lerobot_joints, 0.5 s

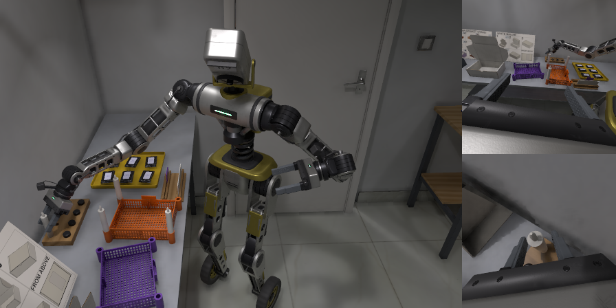R joints 39 29 -14 56 -153 48 6, 661 -431 85, 70 -13 -71, -18 -98 0, 49. L joints -30 36 65 132 -55 83 -54, 274 310 345, 56 -79 -27, -83 -54 -14, 110. Torso joints 472. Base. Camera 1125 687 1070, -70 -45 -56, -54 84 -1
{"right_j1.pos": 39.2, "right_j2.pos": 29.4, "right_j3.pos": -14.1, "right_j4.pos": 55.7, "right_j5.pos": -152.6, "right_j6.pos": 47.8, "right_j7.pos": 6.1, "right_grip.pos": 44, "left_j1.pos": -30.4, "left_j2.pos": 35.8, "left_j3.pos": 64.5, "left_j4.pos": 131.9, "left_j5.pos": -55.4, "left_j6.pos": 83.0, "left_j7.pos": -53.5, "left_grip.pos": 100, "t1.pos": 472.4, "forward.pos": 0.0, "left.pos": 0.0, "turn_left.pos": 0.0}

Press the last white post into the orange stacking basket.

{"right_j1.pos": 39.0, "right_j2.pos": 29.6, "right_j3.pos": -14.1, "right_j4.pos": 55.7, "right_j5.pos": -152.5, "right_j6.pos": 47.7, "right_j7.pos": 6.0, "right_grip.pos": 0, "left_j1.pos": -30.4, "left_j2.pos": 35.8, "left_j3.pos": 64.5, "left_j4.pos": 131.9, "left_j5.pos": -55.4, "left_j6.pos": 83.0, "left_j7.pos": -53.5, "left_grip.pos": 100, "t1.pos": 472.4, "forward.pos": 0.0, "left.pos": 0.0, "turn_left.pos": 0.0}
